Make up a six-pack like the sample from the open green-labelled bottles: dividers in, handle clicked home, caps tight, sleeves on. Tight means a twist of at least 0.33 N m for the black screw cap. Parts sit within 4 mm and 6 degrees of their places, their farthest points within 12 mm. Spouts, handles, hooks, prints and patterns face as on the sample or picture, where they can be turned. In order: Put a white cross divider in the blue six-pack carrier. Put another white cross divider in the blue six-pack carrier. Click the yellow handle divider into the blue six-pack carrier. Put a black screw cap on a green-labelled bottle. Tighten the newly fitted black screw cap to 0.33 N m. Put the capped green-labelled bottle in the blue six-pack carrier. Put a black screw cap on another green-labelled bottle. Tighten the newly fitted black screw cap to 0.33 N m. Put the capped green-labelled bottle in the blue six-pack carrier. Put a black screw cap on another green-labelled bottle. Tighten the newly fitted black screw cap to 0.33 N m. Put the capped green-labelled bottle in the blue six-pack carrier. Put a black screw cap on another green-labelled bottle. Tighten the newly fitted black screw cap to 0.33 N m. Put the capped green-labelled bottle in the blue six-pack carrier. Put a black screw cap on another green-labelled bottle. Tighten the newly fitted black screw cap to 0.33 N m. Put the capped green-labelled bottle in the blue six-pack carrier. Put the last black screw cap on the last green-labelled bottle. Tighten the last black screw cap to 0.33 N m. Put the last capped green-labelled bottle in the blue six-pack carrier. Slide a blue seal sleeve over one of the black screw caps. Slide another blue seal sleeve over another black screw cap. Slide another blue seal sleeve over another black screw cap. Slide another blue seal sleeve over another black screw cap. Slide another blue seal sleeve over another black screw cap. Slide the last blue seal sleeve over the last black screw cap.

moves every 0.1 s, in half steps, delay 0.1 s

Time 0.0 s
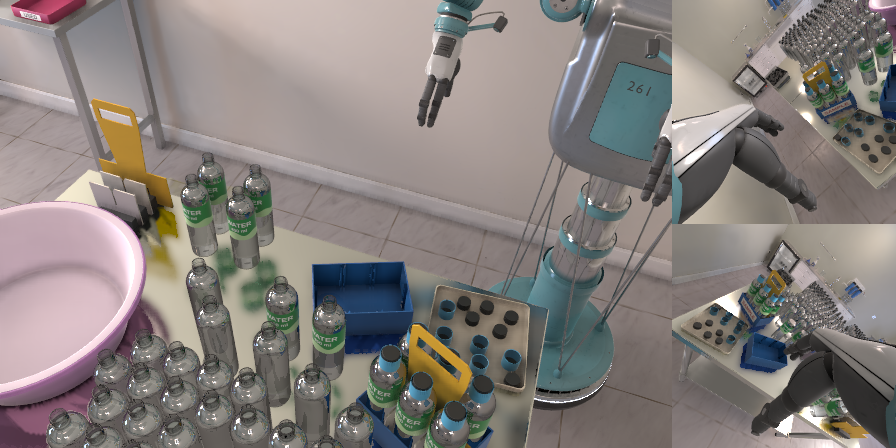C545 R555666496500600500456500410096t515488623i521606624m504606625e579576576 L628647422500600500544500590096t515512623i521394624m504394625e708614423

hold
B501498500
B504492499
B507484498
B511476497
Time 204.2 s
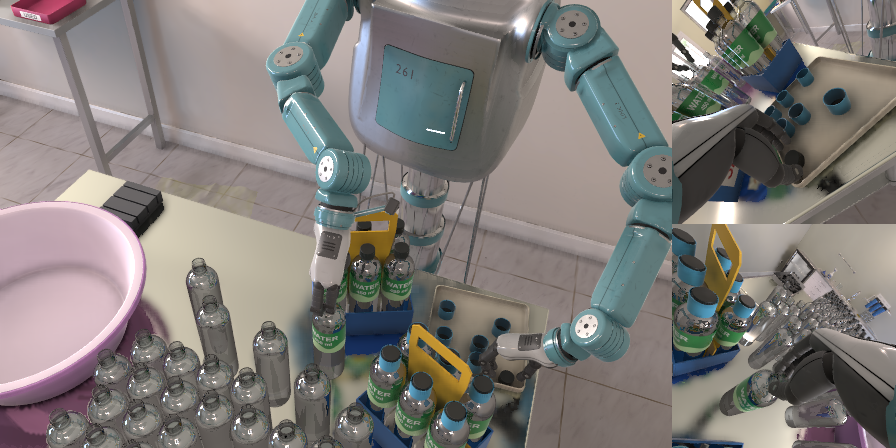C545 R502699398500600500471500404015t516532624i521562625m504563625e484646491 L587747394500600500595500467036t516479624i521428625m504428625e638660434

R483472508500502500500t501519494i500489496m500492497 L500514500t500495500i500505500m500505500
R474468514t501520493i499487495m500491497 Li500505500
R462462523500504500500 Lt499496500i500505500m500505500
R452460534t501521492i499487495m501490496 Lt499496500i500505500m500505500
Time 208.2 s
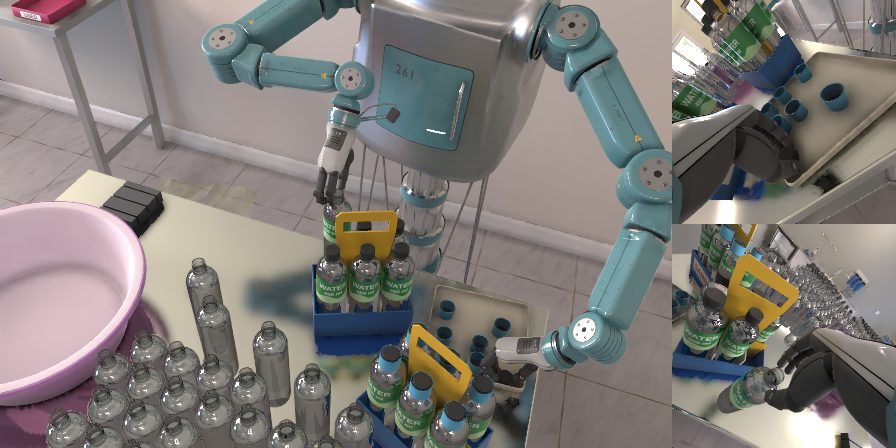C545 R504699467500600500455500411038t516520624i521573625m504573625e449653520 L587749394500600500595500468020t515471624i521437625m505435625e637661434

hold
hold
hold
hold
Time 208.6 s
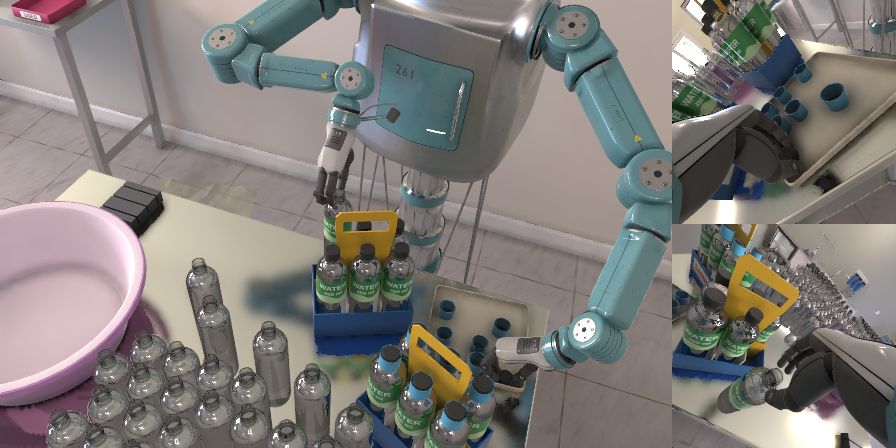C545 R504699467500600500455500411038t516521624i521573625m504573625e449653520 L587749394500600500595500468020t515471624i521437625m505435625e637661434

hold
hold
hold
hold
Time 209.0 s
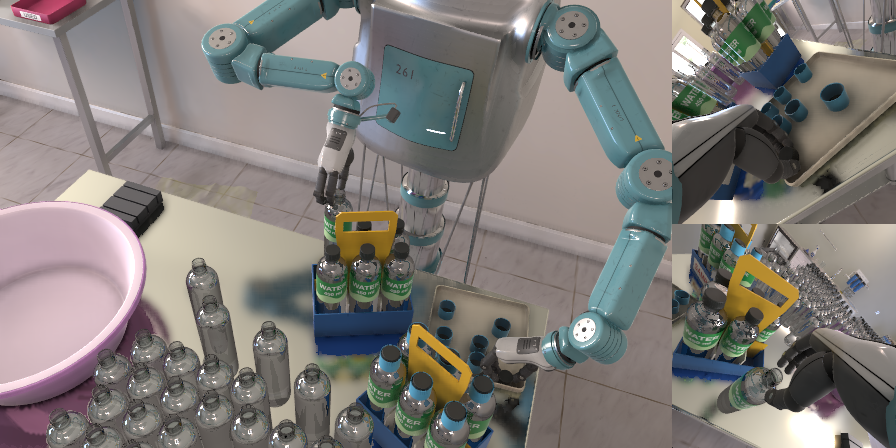C545 R504699467500600500455500411038t516521624i521573625m504573625e449653520 L587749394500600500595500468020t515471624i521437625m505435625e637661434

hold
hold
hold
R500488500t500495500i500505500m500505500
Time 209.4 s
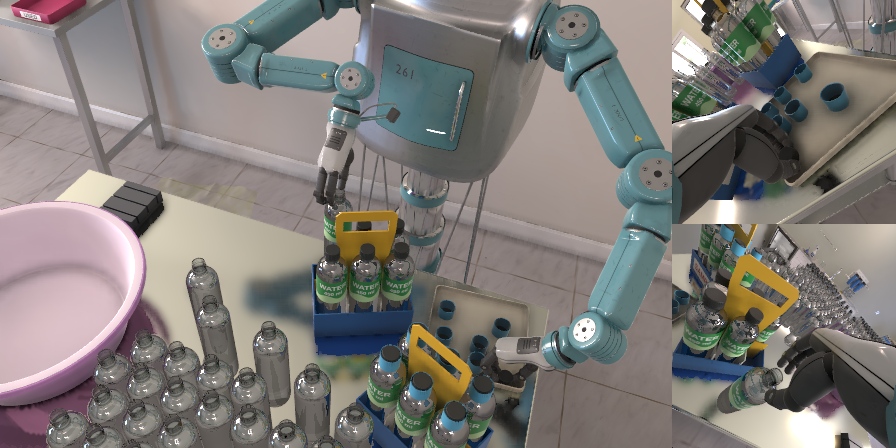C545 R504699467500600500455500411038t516521624i521573625m504573625e449653520 L587749394500600500595500468020t515471624i521437625m505435625e637661434

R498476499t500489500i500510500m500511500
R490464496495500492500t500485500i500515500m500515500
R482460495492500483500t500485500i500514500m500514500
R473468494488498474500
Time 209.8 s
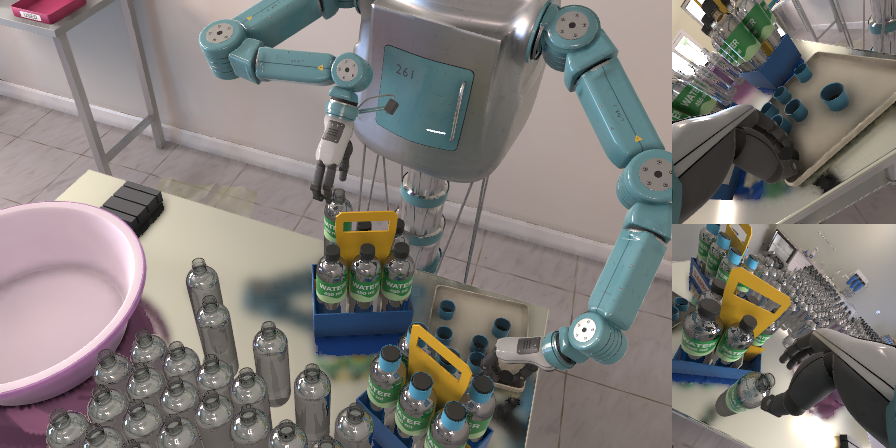C545 R503692466506600497455500411068t515506624i522588625m504588625e446651523 L588749394500600500595500468020t515471624i521437625m505435625e637661434

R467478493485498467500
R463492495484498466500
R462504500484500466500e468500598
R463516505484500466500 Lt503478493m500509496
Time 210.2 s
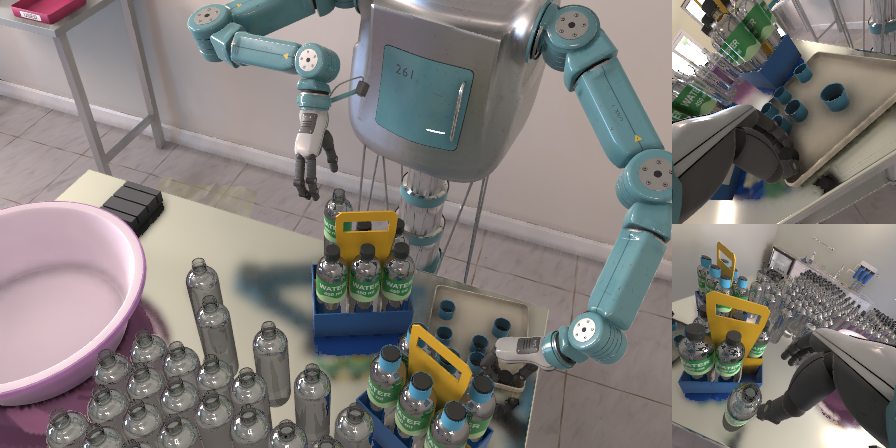C545 R496690465529595487456501410076t515501624i522592625m504592625e438651542 L587749394500600500595500468020t515471624i521437625m505435625e637661434

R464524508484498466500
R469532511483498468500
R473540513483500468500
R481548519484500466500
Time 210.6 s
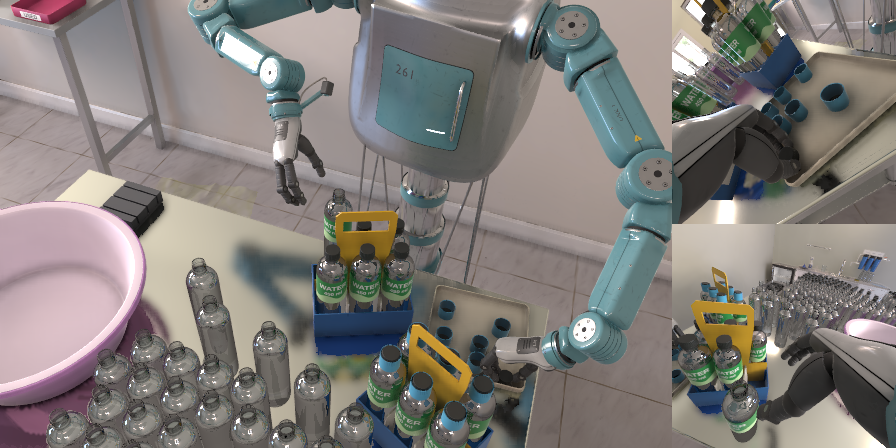C545 R490696467551583477457501410076t515501624i522592625m504592625e436652562 L587749394500600500595500468020t516471624i521437625m504435625e637661434

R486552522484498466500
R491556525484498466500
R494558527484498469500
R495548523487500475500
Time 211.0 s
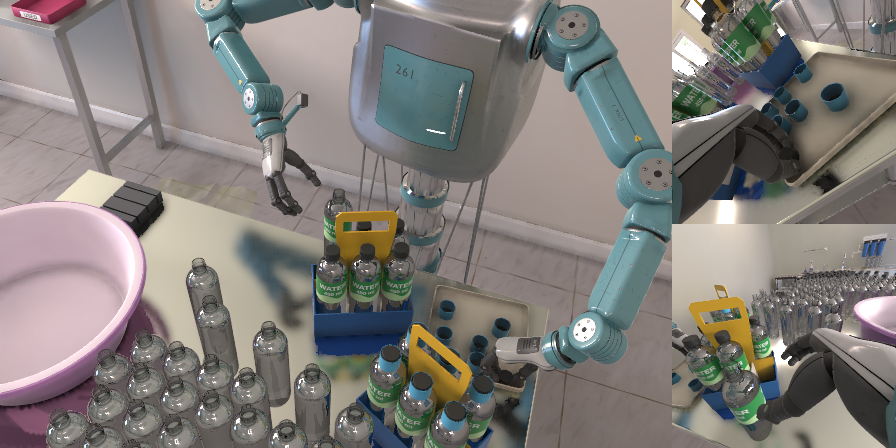C545 R489707472569565469459501409076t515501624i522592625m504592625e438655573 L587749394500600500595500468020t516471624i521437625m504435625e637661434

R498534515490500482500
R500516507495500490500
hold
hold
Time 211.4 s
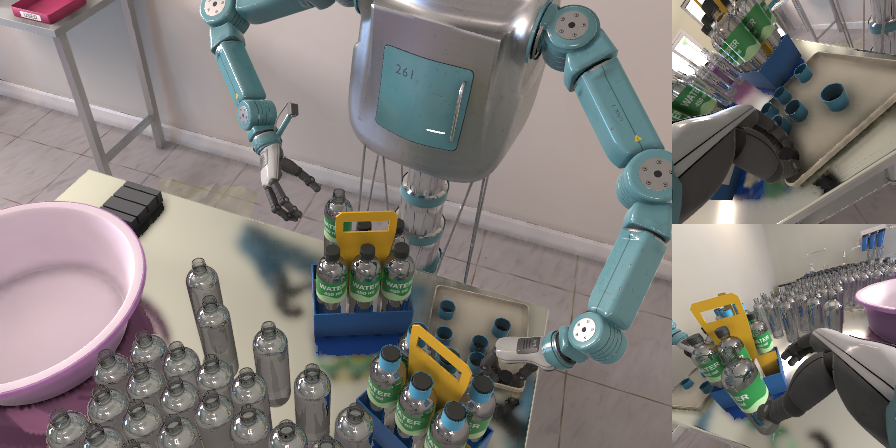C545 R489712474575558466459500409076t515501624i522592625m504592625e439658575 L587749394500600500595500468020t516471624i521437625m504435625e637661434

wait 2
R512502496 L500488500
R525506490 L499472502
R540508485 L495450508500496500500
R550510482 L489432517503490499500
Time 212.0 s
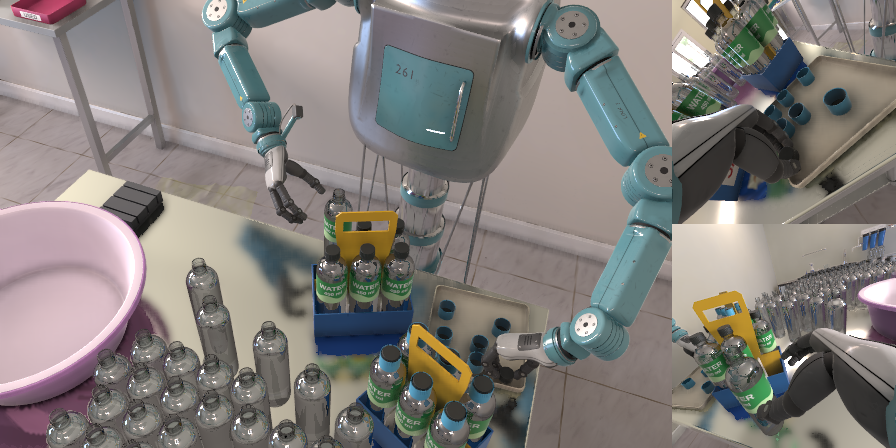C545 R494713472575558466459500409076t515501624i522592625m504592625e441663573 L587743394500600500595500469020t516471624i521437625m504435625e641658434

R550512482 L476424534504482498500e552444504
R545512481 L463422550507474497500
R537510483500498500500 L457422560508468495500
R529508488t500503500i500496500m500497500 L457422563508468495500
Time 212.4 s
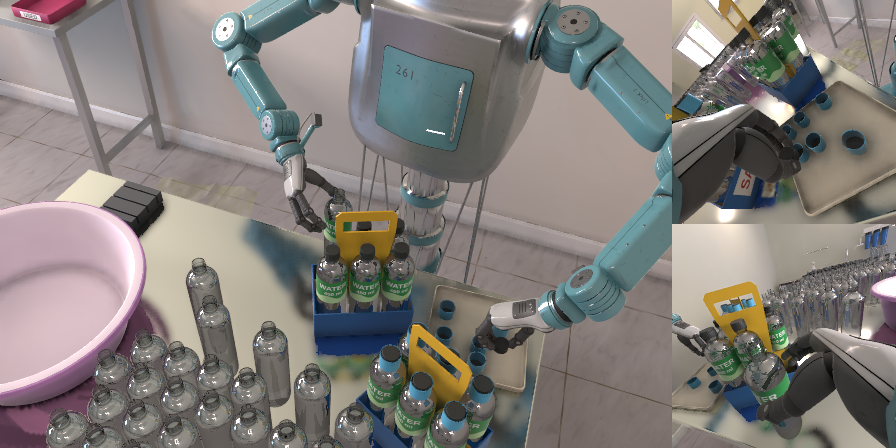C545 R503715468575558467459500409076t515501624i522592625m504592625e446672570 L580727404503600503599498486020t516471624i521437625m504435625e651646436

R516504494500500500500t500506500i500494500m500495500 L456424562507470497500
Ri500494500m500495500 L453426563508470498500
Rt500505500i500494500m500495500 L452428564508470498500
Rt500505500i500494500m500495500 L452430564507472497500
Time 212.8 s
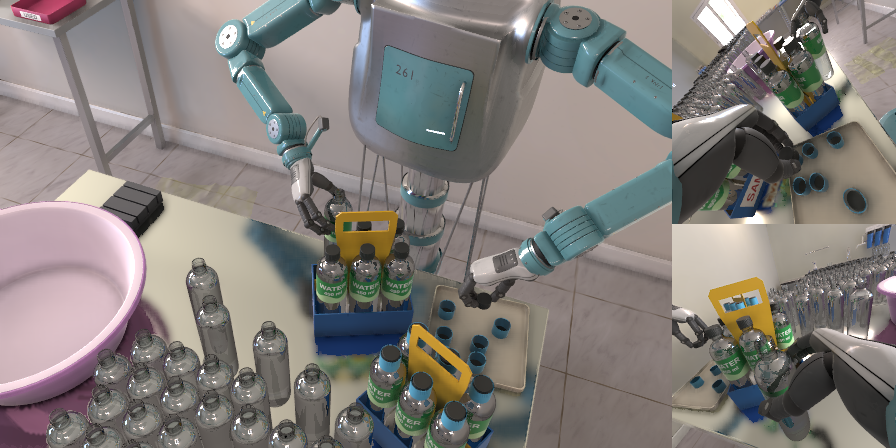C545 R505715467575557467459500409064t516507624i521585625m504587625e447674569 L571711417504600508600495507020t516471624i521437625m504435625e656639438

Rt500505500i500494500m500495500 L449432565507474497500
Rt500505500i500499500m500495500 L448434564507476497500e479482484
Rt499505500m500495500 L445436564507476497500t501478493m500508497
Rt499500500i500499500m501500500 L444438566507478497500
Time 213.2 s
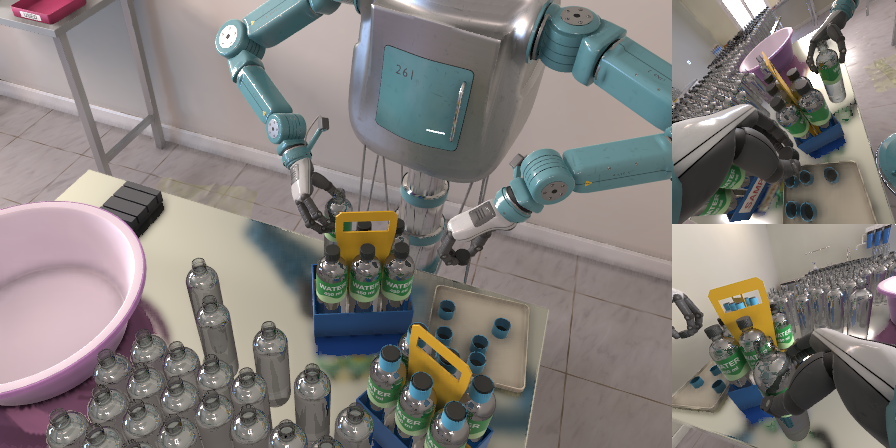C545 R505715467575558467459500409056t515511624i522582625m504582625e447674569 L560697431505599513597492525020t516471624i521437625m504435625e653636435

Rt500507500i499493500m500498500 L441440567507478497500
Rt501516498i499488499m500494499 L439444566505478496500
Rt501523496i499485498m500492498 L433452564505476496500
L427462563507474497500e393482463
